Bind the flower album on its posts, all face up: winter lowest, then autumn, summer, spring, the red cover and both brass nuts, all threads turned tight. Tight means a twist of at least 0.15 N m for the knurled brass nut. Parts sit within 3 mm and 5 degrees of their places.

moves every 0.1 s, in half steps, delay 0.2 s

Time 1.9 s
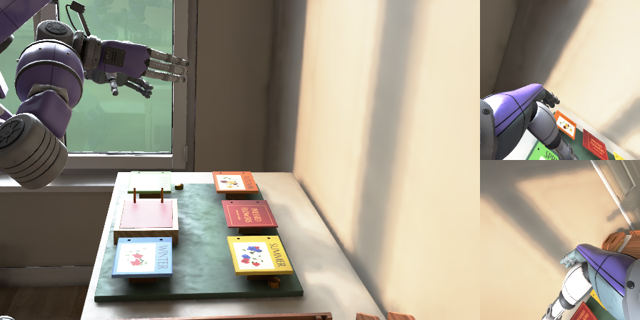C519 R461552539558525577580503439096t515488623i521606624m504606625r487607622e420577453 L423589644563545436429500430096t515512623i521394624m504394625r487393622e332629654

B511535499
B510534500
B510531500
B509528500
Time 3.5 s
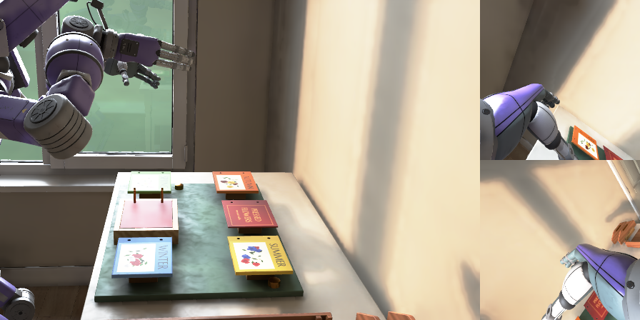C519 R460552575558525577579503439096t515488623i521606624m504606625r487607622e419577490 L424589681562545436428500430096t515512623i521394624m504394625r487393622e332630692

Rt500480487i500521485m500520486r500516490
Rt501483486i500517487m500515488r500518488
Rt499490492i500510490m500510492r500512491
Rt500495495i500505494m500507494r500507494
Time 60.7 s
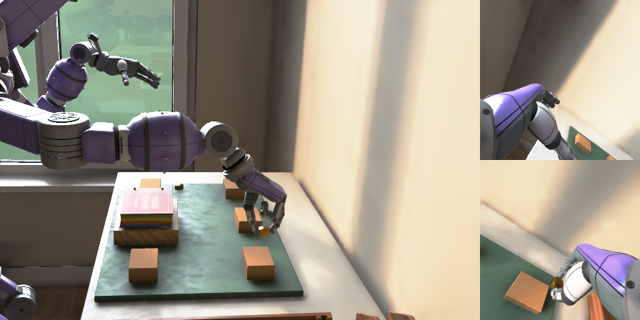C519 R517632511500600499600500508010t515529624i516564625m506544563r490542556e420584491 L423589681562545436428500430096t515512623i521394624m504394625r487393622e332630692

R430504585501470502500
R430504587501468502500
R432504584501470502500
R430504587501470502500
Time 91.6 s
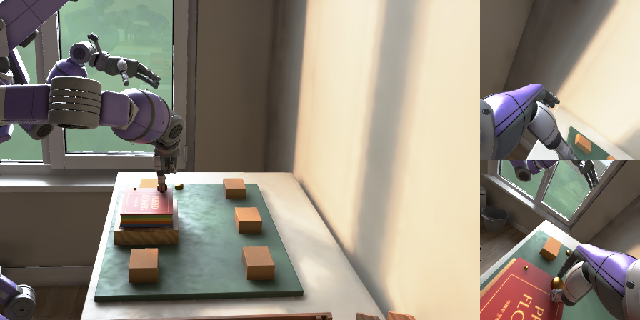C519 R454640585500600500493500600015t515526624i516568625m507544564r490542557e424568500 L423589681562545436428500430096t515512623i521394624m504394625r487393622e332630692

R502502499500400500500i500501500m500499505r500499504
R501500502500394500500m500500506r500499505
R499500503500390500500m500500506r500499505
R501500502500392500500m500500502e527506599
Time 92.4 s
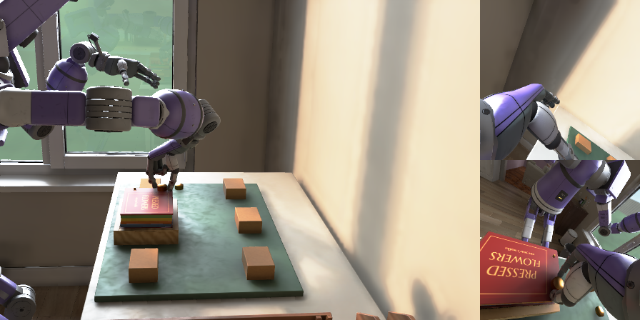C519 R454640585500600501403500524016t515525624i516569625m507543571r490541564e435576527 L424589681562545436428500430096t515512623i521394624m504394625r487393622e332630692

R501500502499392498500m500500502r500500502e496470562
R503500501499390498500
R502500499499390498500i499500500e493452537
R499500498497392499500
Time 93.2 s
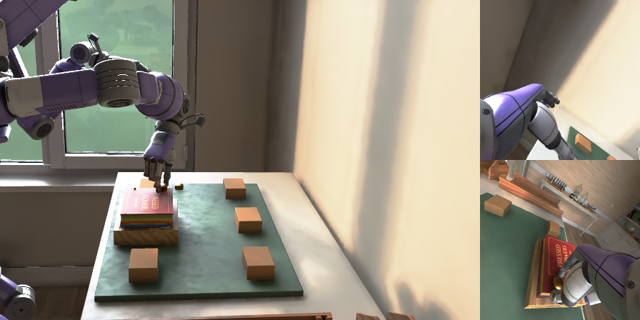C519 R453640585500600500480500402016t515525624i515569625m507543574r490540566e433565547 L424589681562545436428499430096t515512623i521394624m504394625r487393622e332630691

R500500500500396500500
R502500499500394500500
R500500500500394500500
R500500500500394500500
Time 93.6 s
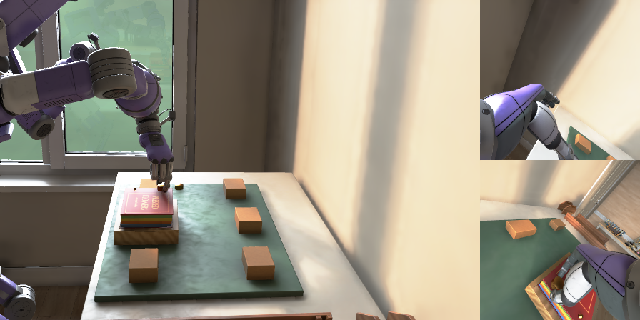C519 R454640585500600500556500417016t515525624i515569625m507543574r490540566e432560539 L423589681562545436428500430096t515512623i521394624m504394625r487393622e332630691

R498500501503394501500e484512397
R500500500503394501500e478524386
R501500497502394499500e470534389
R501500497500394500500e465542393
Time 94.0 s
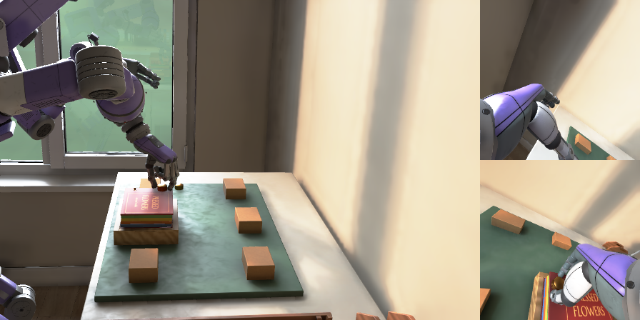C519 R453640585499600500599501483016t515525624i515569625m507543574r490540566e430558521 L423589681562545436428499430096t515512623i521394624m504394625r487393622e332630691

R502500499500400500500
R502500499503414501500
R502500499503424501500
R504500499502454499500e491486493
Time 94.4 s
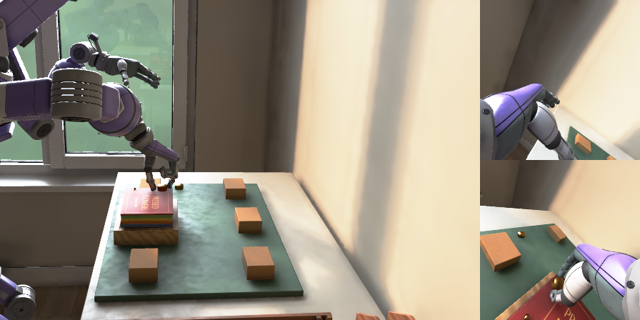C519 R453640585500600499582501557016t515525624i515569625m507543574r490540566e424565501 L423589681562545436428500430096t515512623i521394624m504394625r487393622e332630691

hold
R502500499500498500500
hold
R502500499
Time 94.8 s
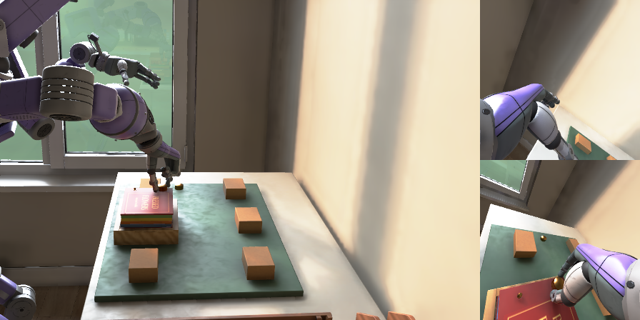C519 R453640585500600500556500583016t515525624i515569625m507543574r490540566e421563497 L423589681562545436428499430096t515512623i521394624m504394625r487393622e332630692

Rt499502500i500498500
Rt499505500i500496500e500510496
R502502499t500505500i500496500
Rt500504500i500495500
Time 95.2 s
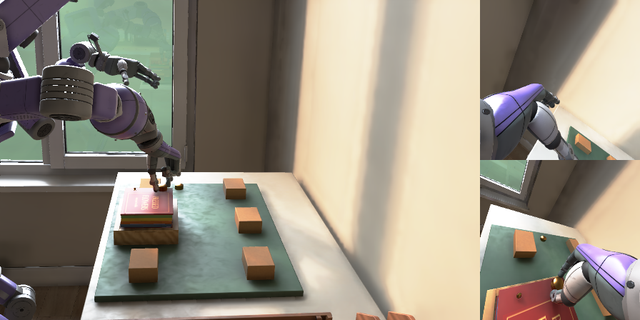C519 R454640585500600500556500583016t515525624i515569625m507543574r490540566e421563497 L423589681562545436428500430096t515512623i521394624m504394625r487393622e332630692

R500500500500506500500i501498499
R498502501498534501500t501512497i502489497m500500499r500500498e506530500
R500502500498566501500t502521493i503480493m500500497r500500497e514554503
R500500500502588499500t503523492i503479493
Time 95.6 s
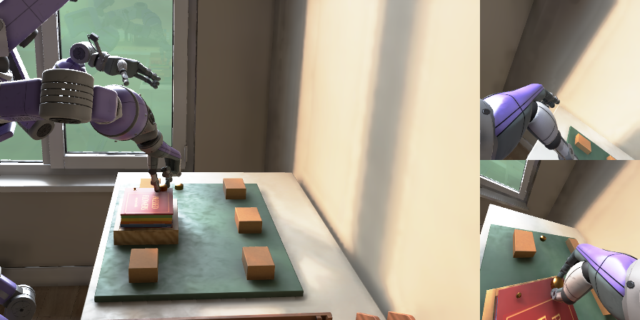C519 R454640585500600500558500582011t515528625i515565625m507543574r490540566e421565497 L423589681562545436428500430096t515512623i521394624m504394625r487393622e332630691

R501500502502604499500t504522492m500500497r500500497
R501500502499608498500t504521493m500500497r500500497
R501500502499610498500t504519494i503481494m500500497e542498599
R501500502500610500500m500500497r500500497e535490609
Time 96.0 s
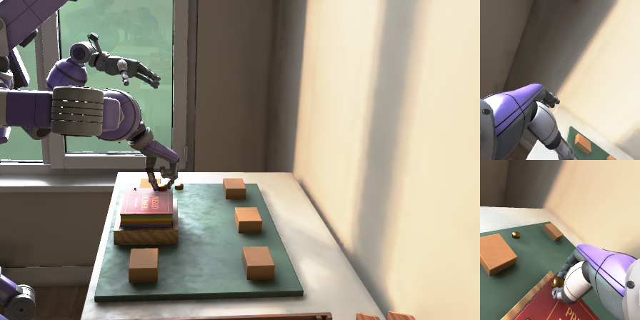C519 R454640584499600500594501534008t514530624i515564625m507543571r490540563e426572502 L423589681562545436428500430096t515512623i521394624m504394625r487393622e332630691

R500500500498612501500t504518495i502484495m500500497
R500502500496612501500t504517495m500500497r500501497e519486606
R498502501496610501500t503514496i502488496m500500497r500501497e505456603 Le500502500
R498500501498612501500t503513496m500500497e498458591
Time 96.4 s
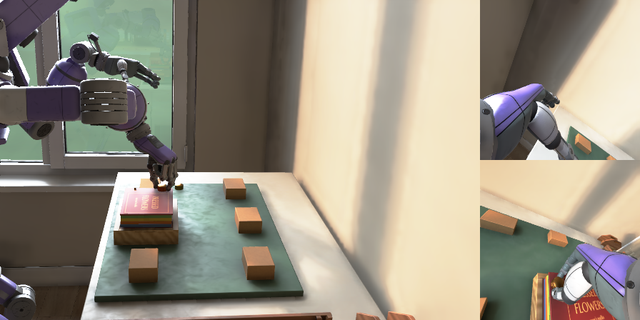C519 R454640585500600501589501454009t514530624i515564625m507544567r490540559e433572523 L423589681562545436428500430096t515512623i521394624m504394625r487393622e332630691

R500500500500612500500t503514496m500501498r500501498e495472577
R500500500500614500500t503516495i502485496
R500500500500610500500t503518494i502483495r500502499
R500500500500610500500t503519494i503482494e505528519
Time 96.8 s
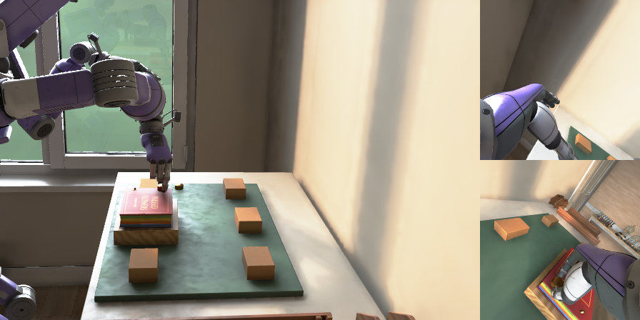C519 R454640585500600500526500403009t515530624i515564625m507544563r490542556e434565542 L423589681562545436428499430096t515512623i521394624m504394625r487393622e332630691

R500502500500610500500t503518494i503483494
R500502500500604500500i503484495
R500500500500590500500t503516495i502485495
R500500500500580500500t504517495i502484495
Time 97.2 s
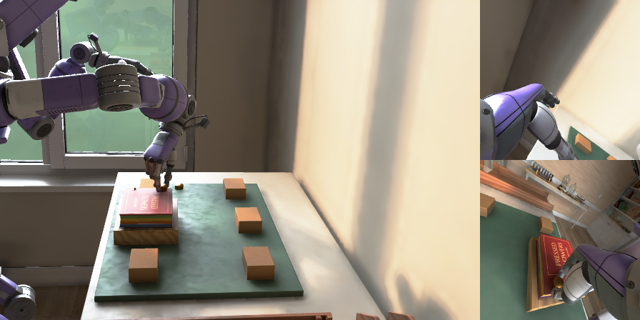C519 R454640585500600500446500416009t515530624i516564625m507544563r490543555e434570546 L423589681562545436428500430096t515512623i521394624m504394625r487393622e332630691

R500500500500574500500
R500500500502574499500
R500502500502574499500e499496453
R500502500501570502500
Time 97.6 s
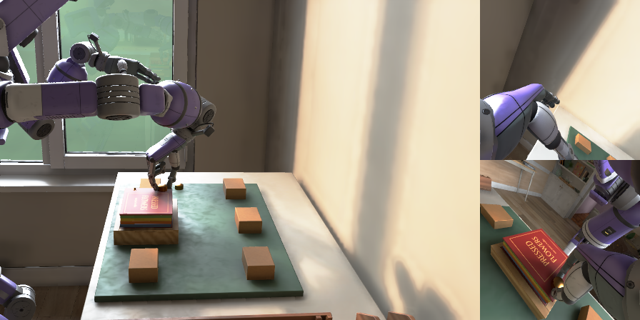C519 R454640585500600499407500463010t514530624i516564625m507544563r490543555e435574541 L423589681562545436428500430096t515512623i521394624m504394625r487393622e332630691

R498500501501564502500e496508446
R498500501500558500500
R500500500500556500500t506517495i501486495
R500500500500556500500
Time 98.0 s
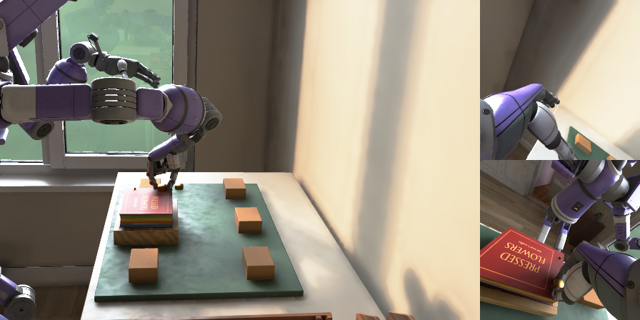C519 R454640585500600500401500514010t513530624i516564625m507544563r490543555e435574531 L423589681562545436428500430096t515512623i521394624m504394625r487393622e332630691

R500500500502558499500t507516495i501487496
R500500500502556499500
R500500500500556500500t508517495i502486496
R499500498500554500500
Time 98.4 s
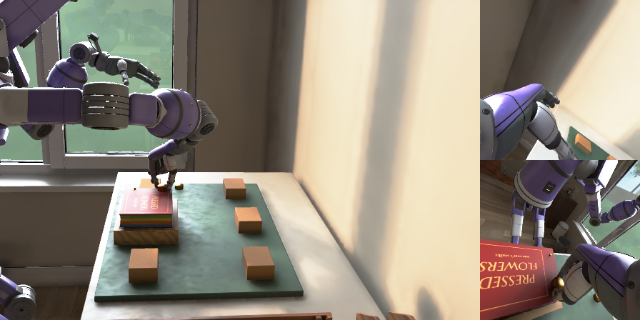C519 R454640585500600500416500554010t513530624i515564625m507544563r490543555e433574520 L423589681562545436428500430096t515512623i521394624m504394625r487393622e332630692

R497500499500556500500e482484453
R497500497501544502500t505509498i501493498
R497498497501524502500t501501500i500500499
Rt501498500i500502500
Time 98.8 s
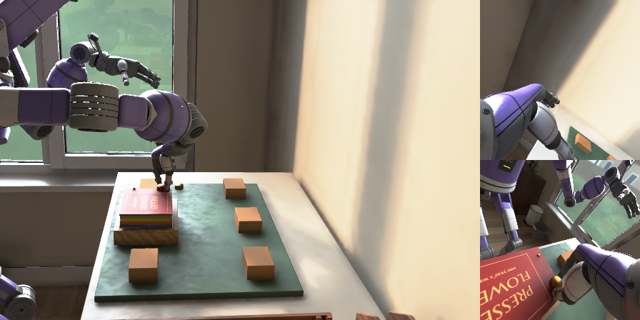C519 R454640585500600500445500583008t512530624i515563625m507544563r490543555e429572510 L424589681562545436428499430096t515512623i521394624m504394625r487393622e332630691

Rt501498500i500502500
Rt502498500i500503501
Rt501498500i500503500
Rt501498500
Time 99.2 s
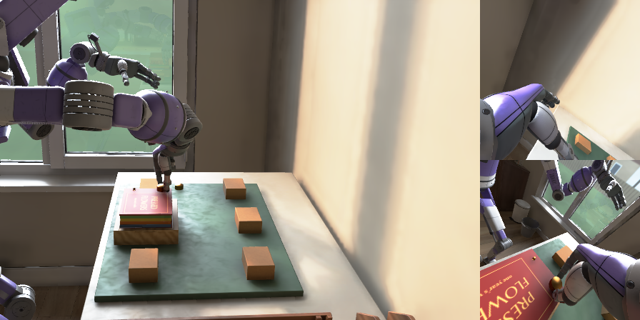C519 R454640585499600500454499589012t511528624i515565625m507544563r490543555e428571507 L424589681562545436428499430096t515512623i521394624m504394625r487393622e332630691

Ri500501500
Rt501498500m500499503r500499503
Rt503505500i500497500m499499511r500497511
R497502499i500496500
R497504499
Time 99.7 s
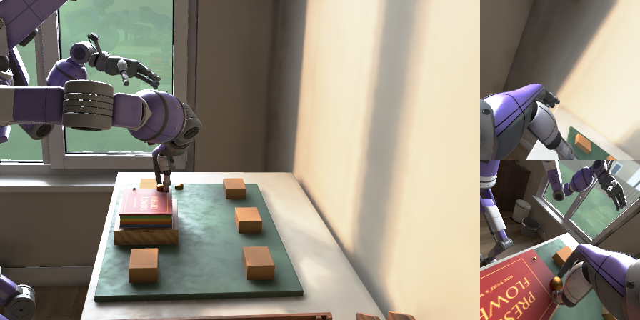C519 R454640585500600500454500589016t513525624i515567625m507544565r490543557e428571507 L423589681562545436428500430096t515512623i521394624m504394625r487393622e332630691

Rt501499500i500497500
R498502501500506500500t502510498i501492498r500500499
R498502501500522500500t503522493i503480493m500500497r500500497
R499502498500534500500t505532487i505473488
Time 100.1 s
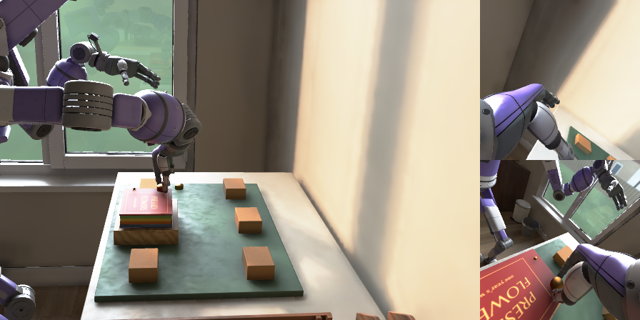C519 R453640585500600500454500589012t514527624i515565625m506543574r490540566e428571507 L423589681562545436428500430096t515512623i521394624m504394625r487393622e332630691

R500500500500536500500t505530488i504475489m500500497r500500497
R498500501500536500500t506528490i505475490m500500497r500500497
R496500501500538500500m500500497
R496500500500538500500t509531487i493474487m500500497r500500497
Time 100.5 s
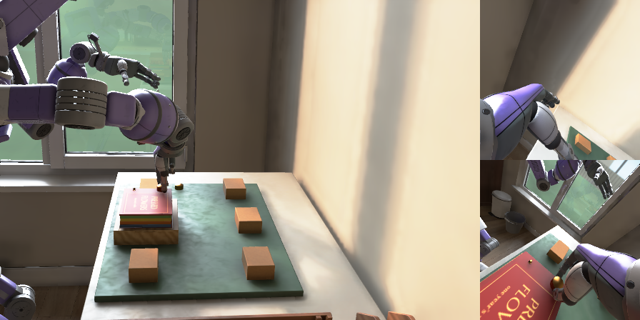C519 R454640584500600500476500597007t512531623i524562625m506543571r490541563e426569503 L424589681562545436428500430096t515512623i521394624m504394625r487393622e332630691

R499500503500538500500t512531487i491476487m500500497r500500497e489484487
R501498504501538497500t516527489i493478488m500500497
R510498503501538497500t510520493i498485493m500500497r500501497e492482497
R516498502501530497500t502510497i500492497m500500499r500500499e495488498
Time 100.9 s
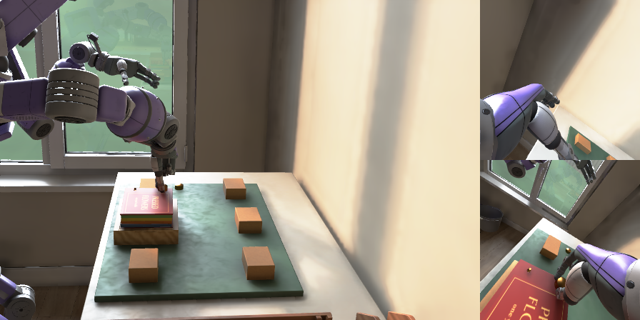C519 R452640584499600499504501600003t507533623i520558624m506543567r490541559e423565500 L423589680562545436428500430096t515512623i521394624m504394625r487393622e332630691

R511500496500516500500t488489503i502502502m500500502r500500501e497494497
Rt490482503i500513503m500500505r500499505
Rt491482503m500500505
R508502499499486498500
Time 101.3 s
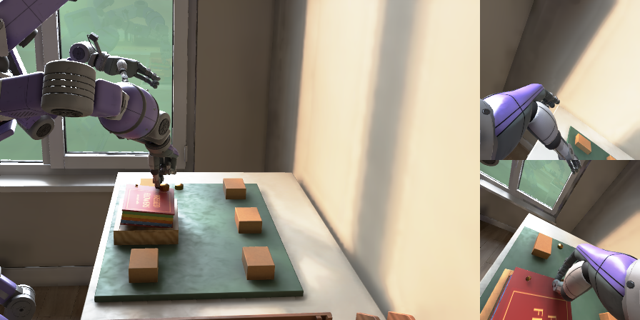C519 R452639585499600500521500598000t519541621i519555623m506543566r490541558e422562499 L423589681562545436428500430096t515512623i521394624m504394625r487393622e332630691

R507500502499454498500e510560492
R502500499500428500500t500499500i499501500m500500502r500500502
R499500498501414502500t502499501i498501501m500500503r500500503
R501498502502416499500t503500501i497502501
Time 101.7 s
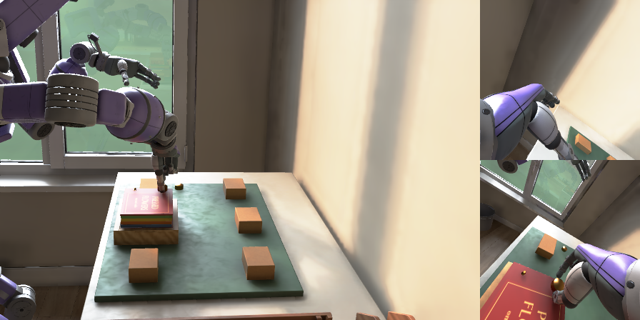C519 R453640584500600499499501600015t511525624i518566625m506543570r490540562e423567499 L423589681562545436428499430096t515512623i521394624m504394625r487393622e332630691

R499500503502448499500m500500502r500500502
Rt502500500
R499500498500498500500i499501500
hold
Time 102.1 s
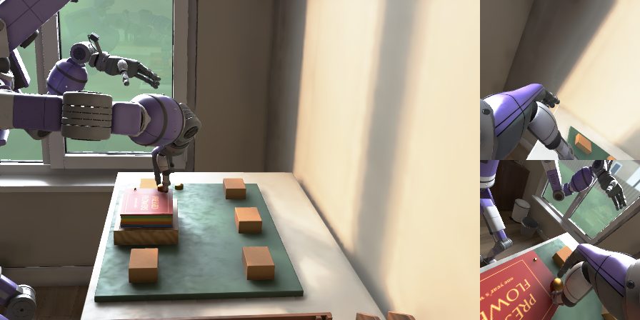C519 R453640585500600500454500589017t514524625i516568626m506543573r490540565e428575505 L424589681562545436428499430096t515512623i521394624m504394625r487393622e332630692

hold
R503502501t501504500i500495500m500500501
R503504501t501505500i500493500
hold
R500502500500502500500t500504499i500496498
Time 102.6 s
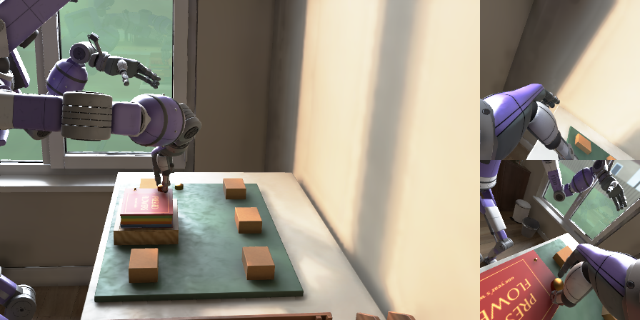C519 R453640585500600500454500589016t515525624i515569626m506543574r490540565e428575505 L423589681562545436428500430096t515512623i521394624m504394625r487393622e332630692

R500502500500516500500t501511497i502490496m500500498r500500498
R500502500500530500500t502518495i503484494m500500497r500500497
R500500500500536500500t503524492i504479492
R500500500500536500500t504529489i504474489m500500497r500500497
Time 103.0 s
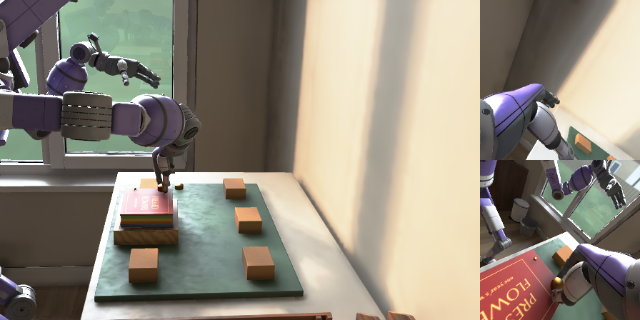C519 R454640585500600500458500591011t515527624i515563625m506543574r490540565e428575505 L423589681562545436428500430096t515512623i521394624m504394625r487393622e332630692

R501500502500536500500t506528489m500500497r500500497
R500500500500538500500t508529489i503474488m500500497
R500500500500538500500t509528490i502475489m500500497r500500497
R500500500500538500500t510526490i503477490m500500497
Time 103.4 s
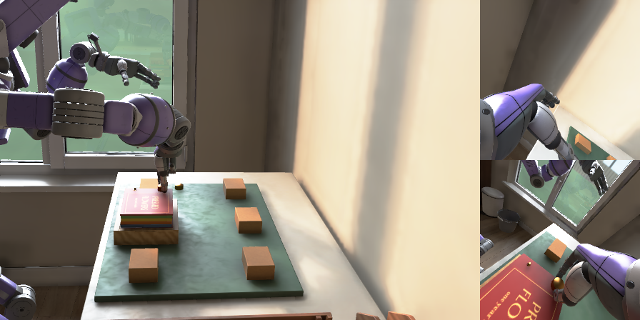C519 R454640585500600500483500599009t511529623i518561625m506543570r490540561e425573500 L423589681562545436428500430096t515512623i521394624m504394625r487393622e332630692

R500500500500538500500t511525492i503479492m500500497r500501497
R500502500500536500500t510523492i497479491m500500497
R498500501502522499500t511527489i493474487m500500497
Rt513528489m500501498r500501499
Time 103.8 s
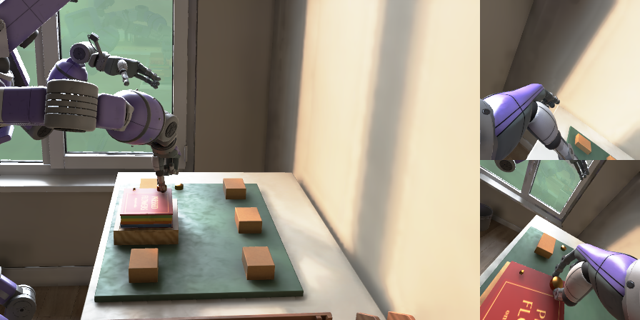C519 R454640584500600499512501599006t511530623i528559625m506543566r490540558e423568498 L424589681562545436428499430096t515512623i521394624m504394625r487393622e332630692

Rt513522492i500480492m500501498
Rt512518495i500485495r500501499
R504500499t508514496i501489496m500501499
Rt498504499i502496499m500500501
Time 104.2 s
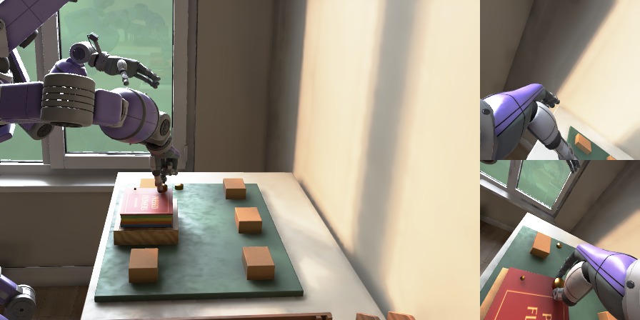C519 R453640585500600500521500598009t514529624i517562625m506544563r490542556e422566497 L423589681562545436428500430096t515512623i521394624m504394625r487393622e332630692

Rt492498500i501500500r500499501
Rt492497500i501501500m500499501
Rt493497500i501501500
Rt496498500i501502500
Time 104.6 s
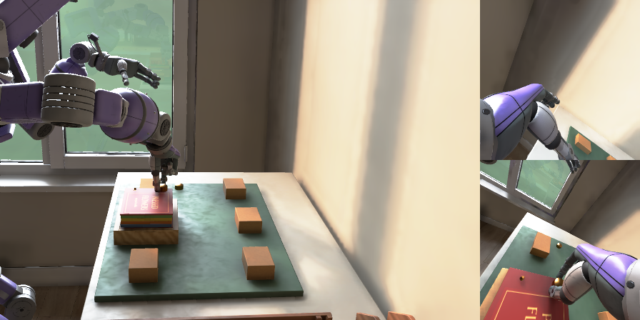C519 R453640585500600500521500598010t520529624i517563625m506544563r490542556e422566497 L423589681562545436428500430096t515512623i521394624m504394625r487393622e332630692

Rt498495500i500505500m500500502r500500501
Rt500495500i499507500m500499506r500499505
Rt501495500i498505500m500499507r500499506
Rt502497500i498502500m500500506r500499506
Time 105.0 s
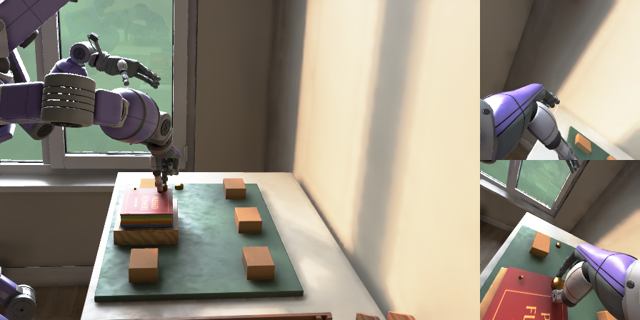C519 R454640585500600500521500598015t513526624i518566625m506544564r490541557e422566497 L423589681562545436428500430096t515512623i521394624m504394625r487393622e332630692

R500500500498494501500t502496500i499503500m500501505r500500504
R500500500498468501500i499503500r500500503
R500498500500438500500
R500498500501418502500t500500501
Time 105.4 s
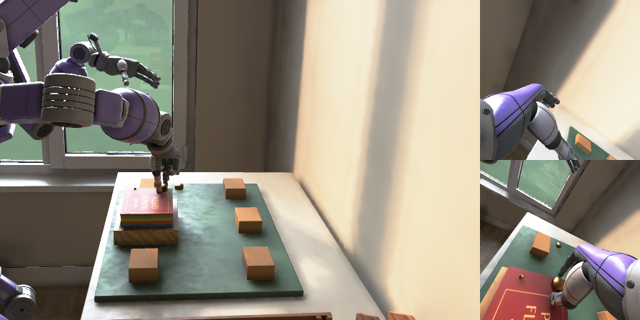C519 R454640585500600500520500598022t515521624i515571625m506543572r490540564e422567497 L423589681562545436428500430096t515512623i521394624m504394625r487393622e332630692

R500496500500408500500
R501494502502396499500t500501500
R501496502502394499500
R500496500500392500500
